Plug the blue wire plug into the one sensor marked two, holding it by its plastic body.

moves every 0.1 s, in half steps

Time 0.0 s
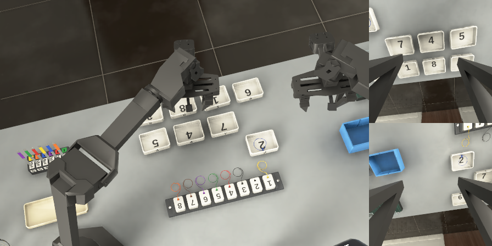C563 R561748382501600499400501492066 L483760390499600499400499492066

R502484499503500503500 L500482500503500497460
L504488501503504497460
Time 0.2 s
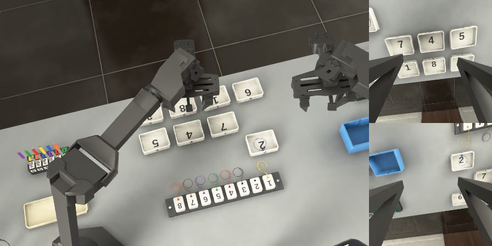C563 R561748382501600499400501492066 L483760390499600499400499492061

L509496501504510499460
L519504500504524499467
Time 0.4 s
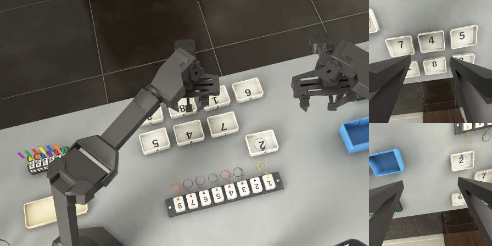C563 R561748382501600499400501492066 L483760390499600499400499495043

L530512495506540498500
L543516491508560498500
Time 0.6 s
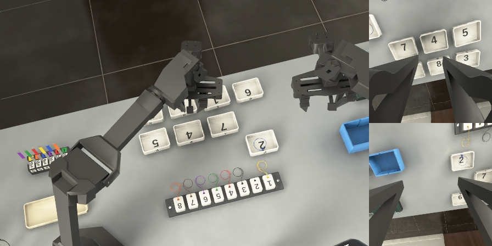C563 R561748382501600499400501492066 L484761390499600500400499502029

L555520487510578497500
L566526484511594495500
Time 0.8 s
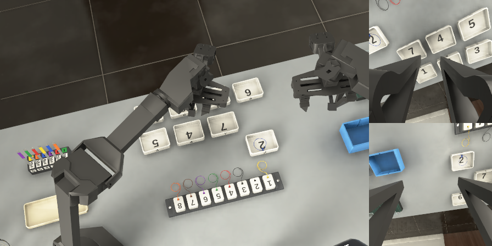C563 R561748382501600499400501492066 L488763389500600502402500522023

L578532480510606493500
L587536475511614488500
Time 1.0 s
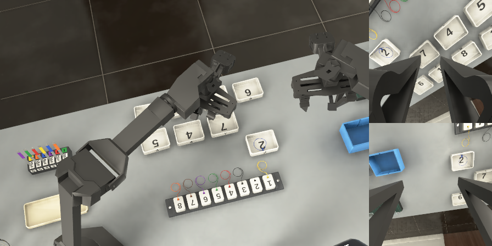C563 R561748382501600499400501492066 L495766388503600505417500555023

L592540471508618487500
L594540473508618485500
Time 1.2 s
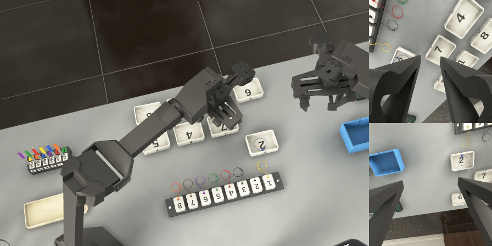C563 R561748382501600499400501492066 L502770386508600505440501580023

L595538475507618483500
L593538477506616479500
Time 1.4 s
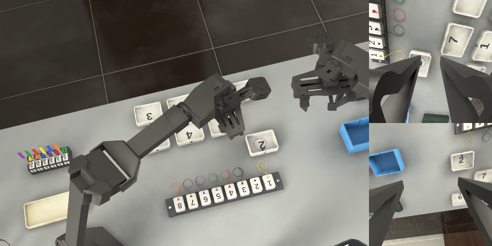C563 R561748382501600499400501492066 L507773384511599503462502592023

L592536480504616478500
L585540478500618479500
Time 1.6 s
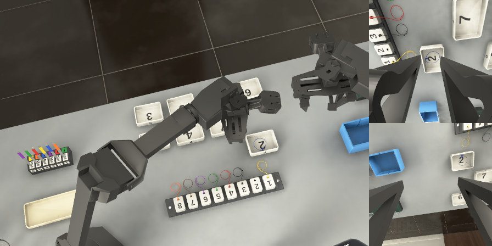C563 R561748382501600499400501492066 L515778382518598497502503600023

L578544476496618480500
L568544475492618481500
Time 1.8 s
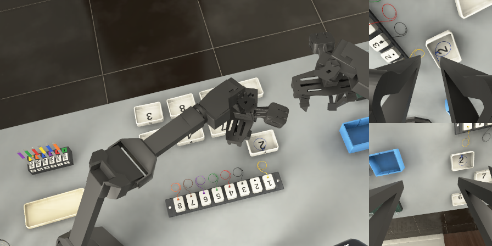C563 R561748382501600499400501492066 L521782380520597489535503593023

L560542477491616484500
L553538481489614485500
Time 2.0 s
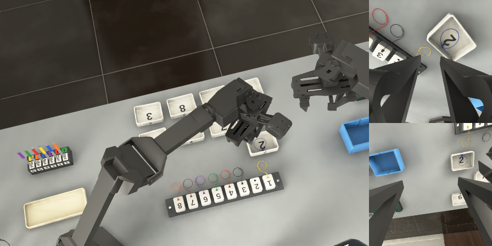C563 R561748382501600499400501492066 L525787378518596480564504577023

L545532484488608487500
L536526487488596489500
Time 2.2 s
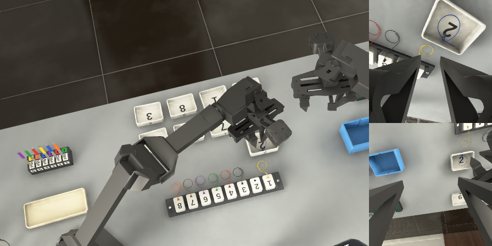C563 R561748382501600499400501492066 L528790377514595472584504554023

L528520489491580490500
L520512492494560494500
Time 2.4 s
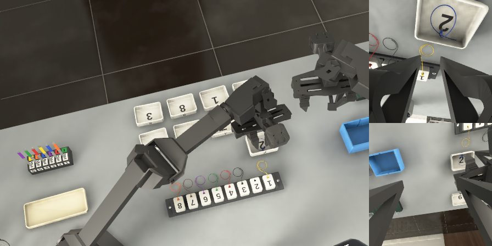C563 R561748382501600499400501492066 L530792377510594467592504539023

L515504493494542495500
L511498495497526497500
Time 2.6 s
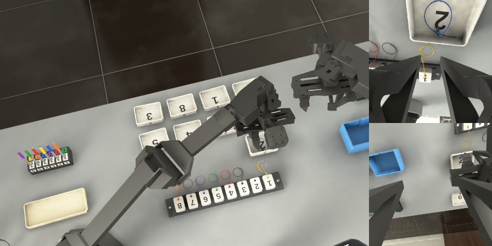C563 R561748382501600499400501492066 L531794376505593464597504524023

L508492498
L506488498501508496500
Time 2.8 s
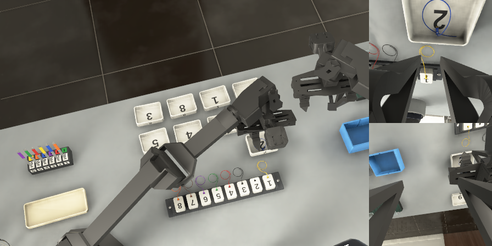C563 R561748382501600499400501492066 L531795376504593463598505521023

hold
hold
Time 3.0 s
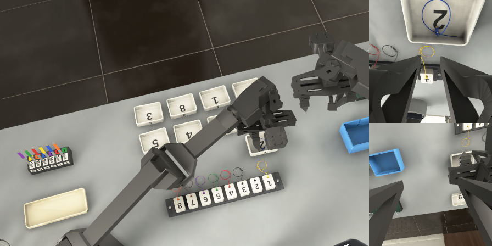C563 R561748382501600499400501492066 L531795376504593463598504520023

L506484500
L507490510502496493500
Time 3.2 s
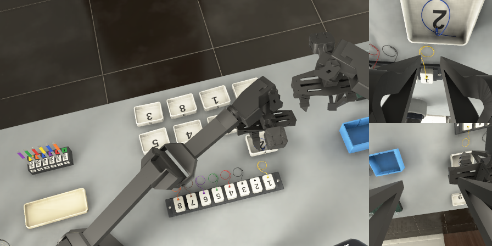C563 R561748382501600499400501492066 L531795376504593463598504520023

L509496522501490491500
L510494531504484486500
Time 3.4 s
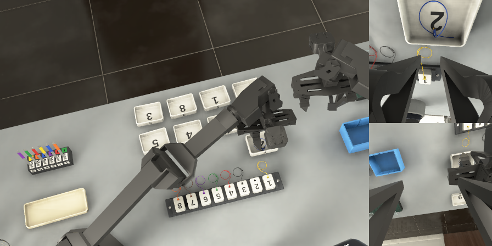C563 R561748382501600499400501492066 L531795377505593463598503521023

L508492533505482484500
L508486527505482484500
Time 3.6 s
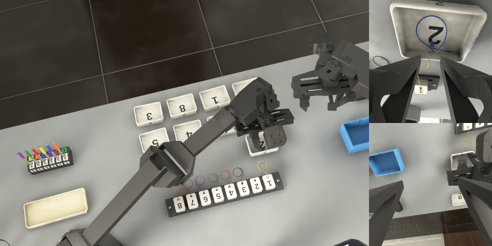C563 R561748382501600499400501492066 L531802379509592463596502527023

L510462518507486481500
hold
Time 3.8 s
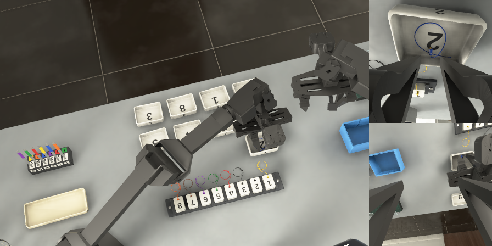C563 R561748382501600499400501492066 L532802380512592463595500531023

L507452508
L507446508507498489500
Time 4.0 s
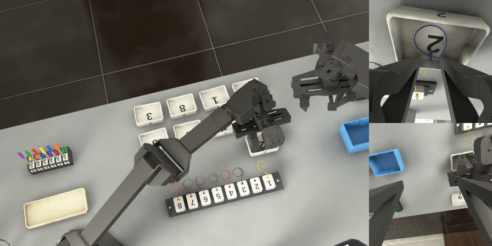C563 R561748382501600499400501492066 L532803380513592463595499532023

hold
L509444508
L507466502506502494500
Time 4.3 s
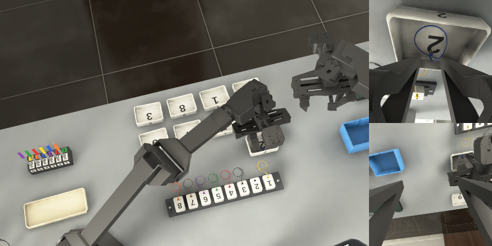C563 R561748382501600499400501492066 L532803380513592463595499532023

L506490498508506498500
L505494496508510498500
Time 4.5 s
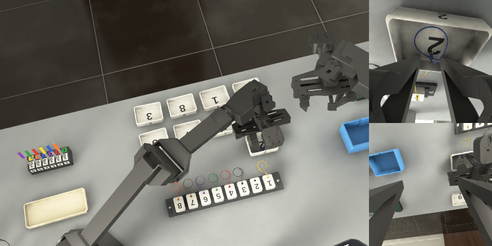C563 R561748382501600499400501492066 L532804380513592463595499532023

L507492496508512498500
L507488496
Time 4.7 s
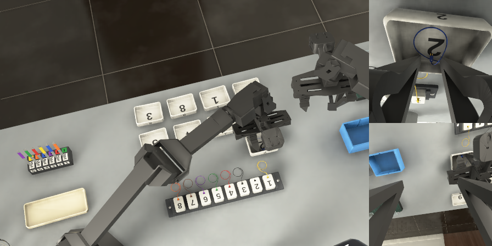C563 R561748382501600499400501492066 L532805380512593464596499529023

L507488496506508498500
hold
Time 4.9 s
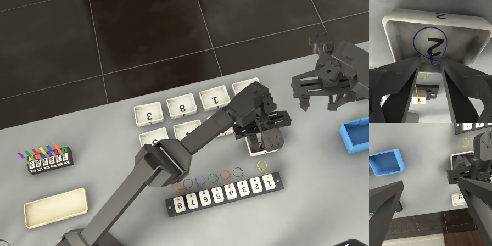C563 R561748382501600499400501492066 L532805380511593465596499528023

hold
L508486498503504497477
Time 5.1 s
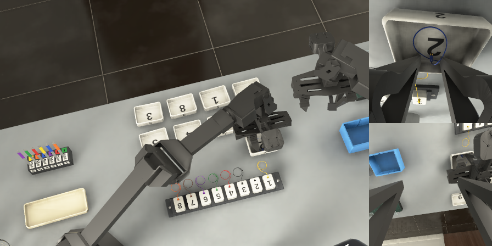C563 R561748382501600499400501492066 L532805380511593465596499527023

L508486498503502497500
hold
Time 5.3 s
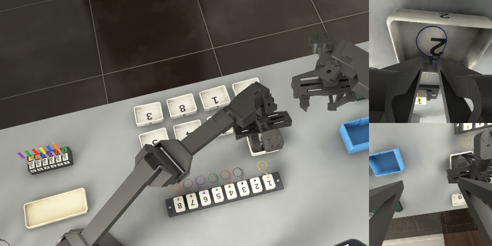C563 R561748382501600499400501492066 L532805380511593465596499527016

hold
hold
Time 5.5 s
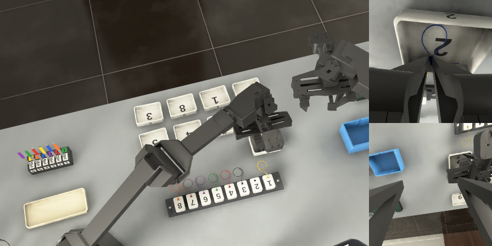C563 R561748382501600499400501492066 L532805379511593465596499527003

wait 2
L505478503
L504472507
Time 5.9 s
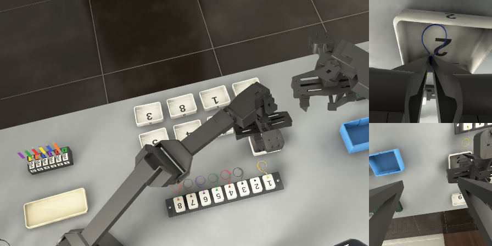C563 R561748382501600499400501492066 L532805379511593465596499527003

L505470515
L505476522
